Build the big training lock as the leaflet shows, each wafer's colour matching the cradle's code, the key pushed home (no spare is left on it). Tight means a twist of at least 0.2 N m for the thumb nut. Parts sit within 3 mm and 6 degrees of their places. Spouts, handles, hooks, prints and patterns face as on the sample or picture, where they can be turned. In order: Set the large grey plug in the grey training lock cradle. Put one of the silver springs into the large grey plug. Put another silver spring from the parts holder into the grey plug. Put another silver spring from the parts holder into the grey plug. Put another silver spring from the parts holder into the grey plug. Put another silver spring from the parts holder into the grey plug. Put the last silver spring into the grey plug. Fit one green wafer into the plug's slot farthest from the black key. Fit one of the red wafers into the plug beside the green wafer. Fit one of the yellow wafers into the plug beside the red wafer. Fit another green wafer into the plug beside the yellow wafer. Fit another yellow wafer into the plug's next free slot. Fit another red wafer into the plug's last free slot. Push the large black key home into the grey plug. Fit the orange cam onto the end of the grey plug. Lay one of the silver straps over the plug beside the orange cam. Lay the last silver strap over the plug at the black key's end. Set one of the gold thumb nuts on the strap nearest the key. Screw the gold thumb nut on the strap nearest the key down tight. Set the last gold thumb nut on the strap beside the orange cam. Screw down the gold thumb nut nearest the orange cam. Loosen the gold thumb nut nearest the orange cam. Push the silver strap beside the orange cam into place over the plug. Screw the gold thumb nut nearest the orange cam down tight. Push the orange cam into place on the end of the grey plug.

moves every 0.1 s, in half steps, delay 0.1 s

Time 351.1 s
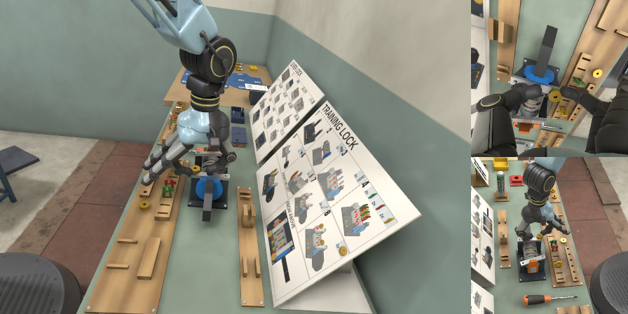C533 R490603385499600500404499473033t500474658i530624657m500531661r470623658e423457329

R494500540m500492498
R478500514m500491497
R461498491
R456498485m500499500
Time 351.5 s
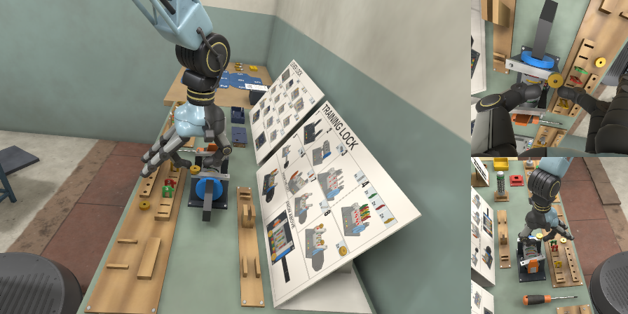C533 R484603389500600500404500473025t500474657i530624657m500522659r470623658e422455332

R472500481m500502501
R499500473
R513502461
R511502449
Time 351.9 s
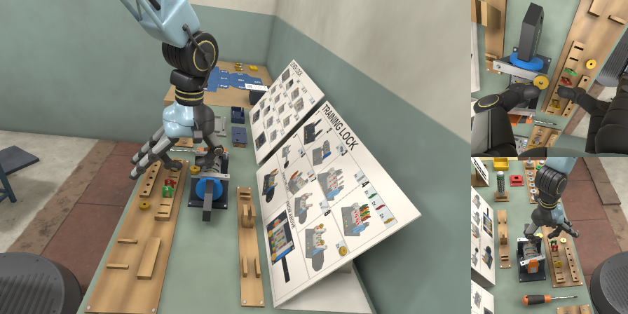C533 R484602386501600500404500472032t500469659i530624657m500524660r470623658e420454329

R510502454t500506498
R518502479t500508497
R532500505t500508498
R538500516t500503499
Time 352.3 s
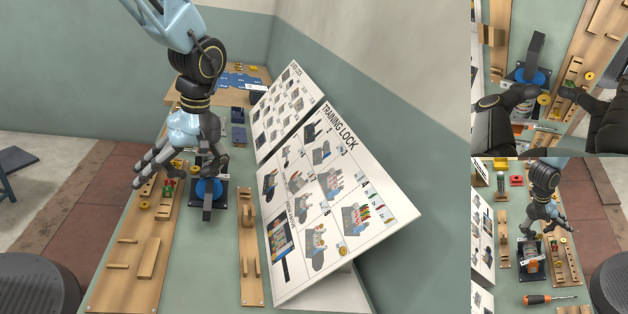C533 R488603380500600500404500473027t500474657i530624657m500524660r470623658e421456326

R524500519t500500501
R501500527
R492500540t500498500
R497500549m500495499
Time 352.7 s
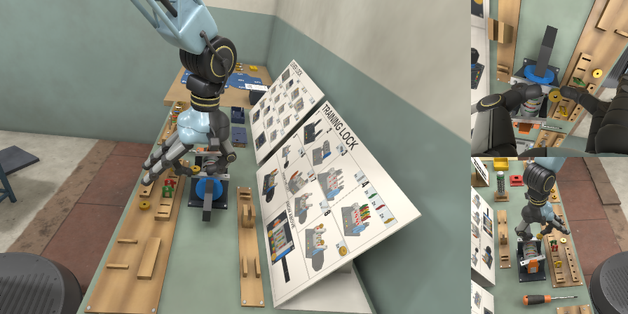C533 R490603385499600500404499473033t500474658i530624657m500531662r470623658e423457329

R493500538t500499500m500492498
R475500513m500491497
R460498494m500494498
R457498487m500499500
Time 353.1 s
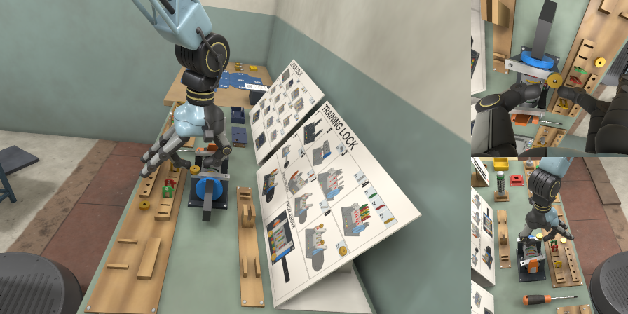C533 R485603389500600500404500473026t500473658i530624657m500523659r470623658e422455332

R474500480m500502501
R500500470
R513502461
R511502449t500503499
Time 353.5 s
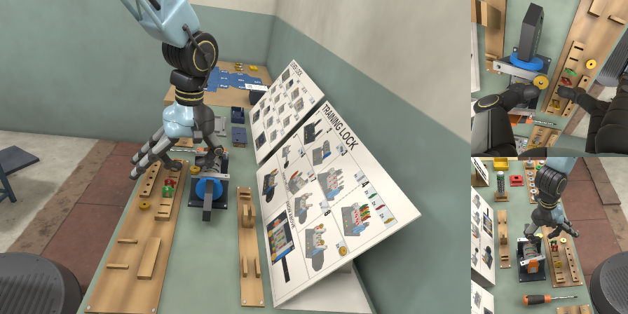C533 R484602385500600500404500472033t500468660i530624657m500524660r470623658e420453330

R511502456t500506498
R519502481t500509497
R532500505t500508497
R537500514t500503499
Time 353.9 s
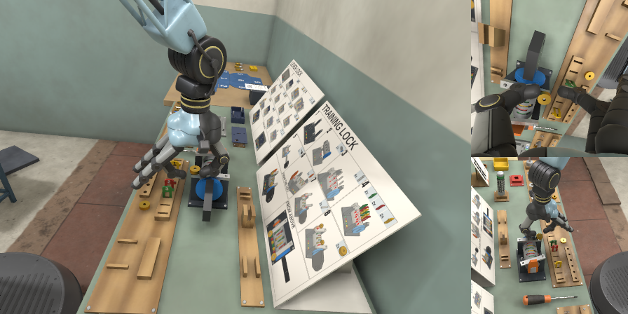C533 R488603380500600500404500473027t500474657i530624657m500524660r470623658e421456326

R522500520t500499500
R499500528
R492498540
R497500549m500495498
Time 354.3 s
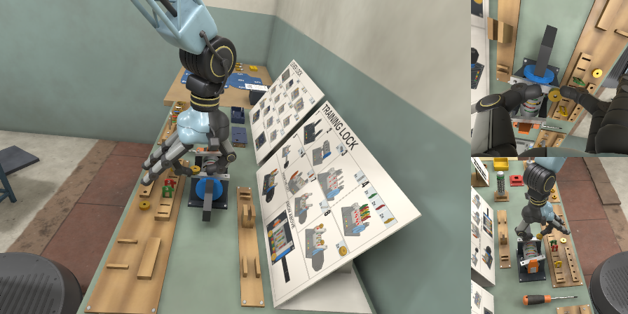C533 R490603385500600500404500473034t500474658i530624657m500531662r470623658e423457329

R495500537m500492497
R477500512m500491497
R460498494m500494498
R457500487m500499500
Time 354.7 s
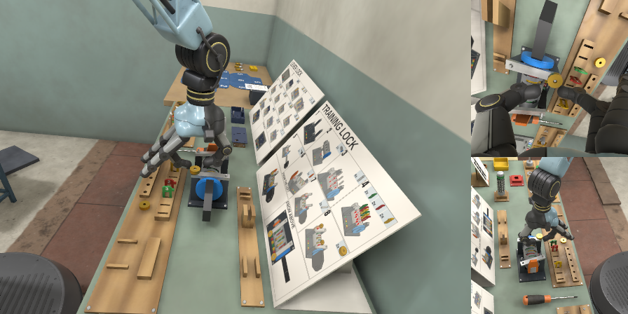C533 R485603389500600500404500473026t500473657i530624657m500523659r470623658e422455332

R474500480m500502501
R500500470
R513500461
R510502451t500503499
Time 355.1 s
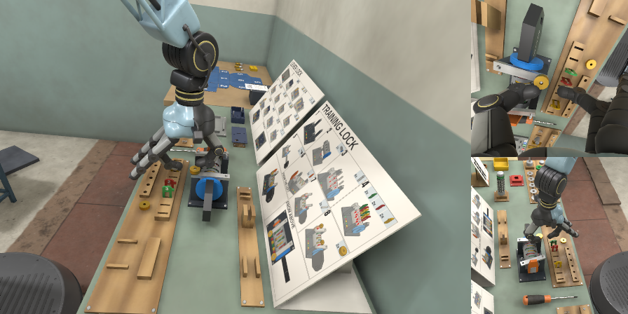C533 R484602385500600500404500472032t500469659i530624657m500524660r470623658e420453330

R509502457t500506499
R519502481t500508498
R523502501t500508498
Rt500503499
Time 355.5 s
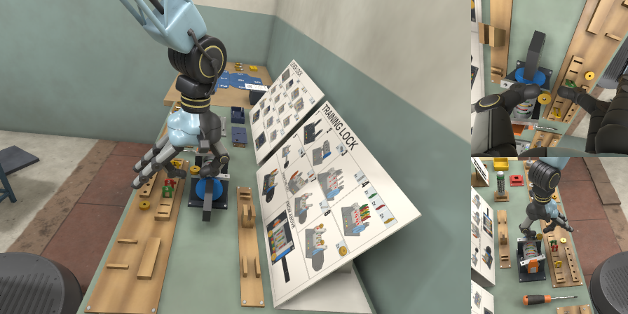C533 R488603380500600500404500473027t500474658i530624657m500524660r470623658e421455326

R503500501t500499500
hold
hold
hold
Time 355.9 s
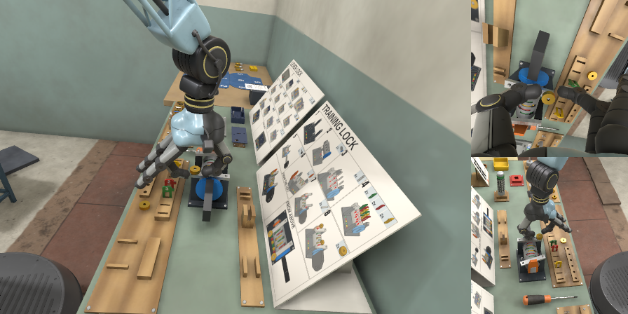C533 R488603380500600500404500473027t500473658i530624657m500524660r470623658e421456327

R514500506
R525500514
R513500525
R494498535
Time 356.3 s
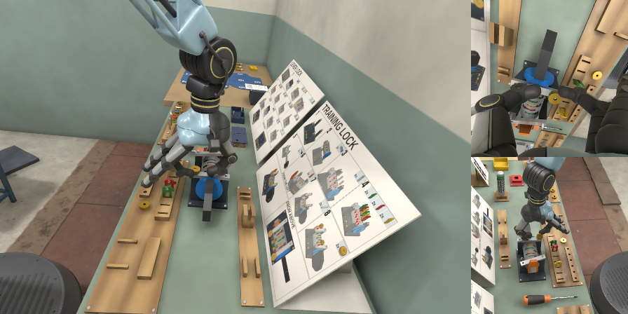C533 R491603382499600500404499473031t500473658i530624657m500528661r470623658e423457328

R493498547
R498500547m500493498
R486500525m500491497
R467500502m500491497
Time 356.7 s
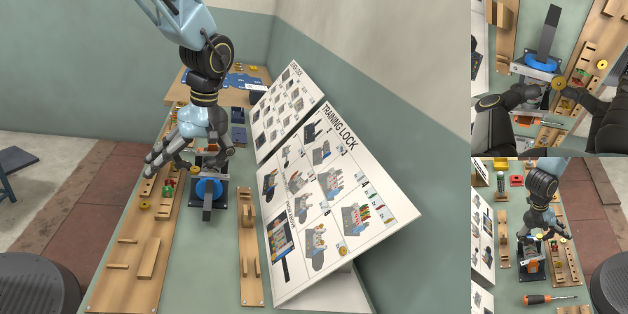C533 R489603390500600500404500473029t500473658i530624657m500525660r470623658e424457333

R456498490m500498499
R462500484m500501500
R487500475m500502501
R510500468
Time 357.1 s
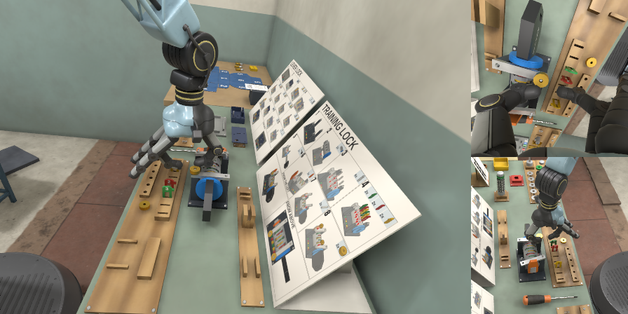C533 R482602388500600500404500472029t500471658i530624657m500523659r470623658e420453331

R515502456
R509502450t500504499
R513504466t500507498
R526504493t500508498
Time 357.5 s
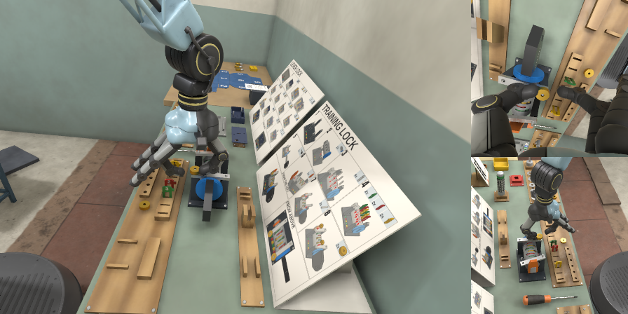C533 R486602379500600500404500472030t500471658i530624657m500524660r470623658e420454327

R535502511t500506499
R532500517t500501500
R513498525t500499500
R494498535
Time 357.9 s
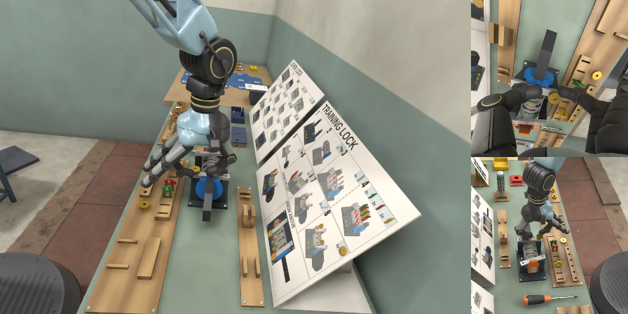C533 R491603382499600500404499473029t500475658i530624657m500528661r470623658e423457328

R492498545
R498500547m500493498
R486500525m500491497
R467500502m500492497
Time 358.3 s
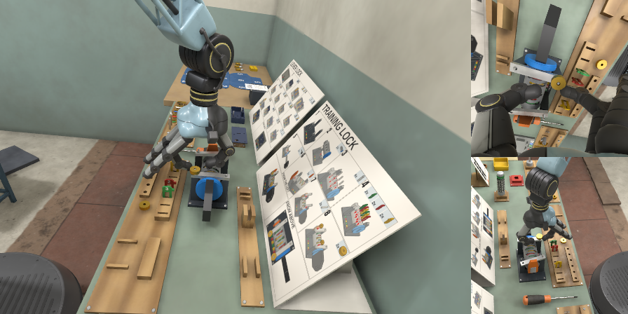C533 R489603390500600500404500473028t500474657i530624657m500525660r470623658e424456333

R458498489m500498499e480482488
R462500484m500501501
R487500475m500502501
R510500468
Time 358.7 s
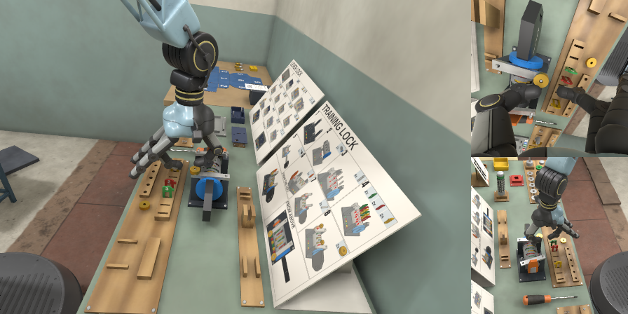C533 R482602388500600500404500472029t500472658i530624657m500523660r470623658e420453331

R515502456
R509502450
R512504467t500506499
R525504491t500507498
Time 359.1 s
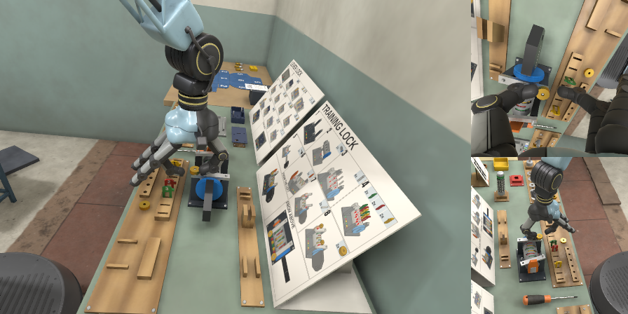C533 R485602380500600500404500472030t500471658i530624657m500524660r470623658e420455326

R537502510t500506499
R534500516t500501500
R512500523
R493500533t500498500
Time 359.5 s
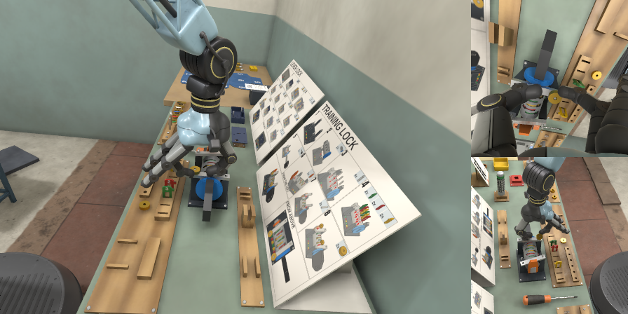C533 R491603382499600500404499473029t500475658i530624657m500527661r470623658e423458327

R493498547
R499500548m500494498
R486500525m500491497
R467500502m500492497
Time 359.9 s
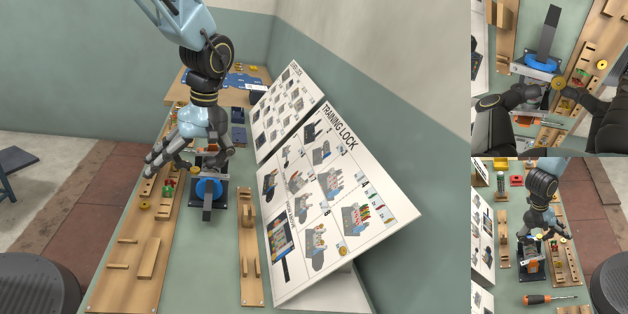C533 R489603390500600500404500473029t500473657i530624657m500525660r470623658e424457332

R458498489m500498499
R462500484m500501501
R487500475m500502501
R508500468
